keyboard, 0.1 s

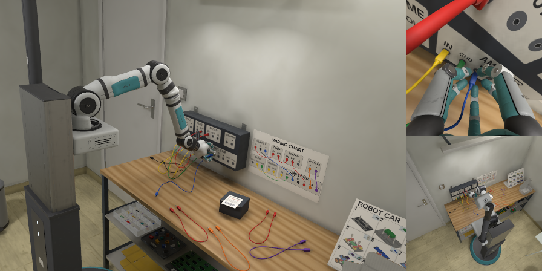R 107 758 1784, 61 52 60, 55 27 -79, 29, tips 0 -22 147, 21 -7 146, 13 18 147, -13 19 146, -22 -7 147. Base. Camera 1688, 3 34 94, 100 -9 0

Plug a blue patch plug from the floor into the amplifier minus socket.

> f1 s1 i2 l3 x1
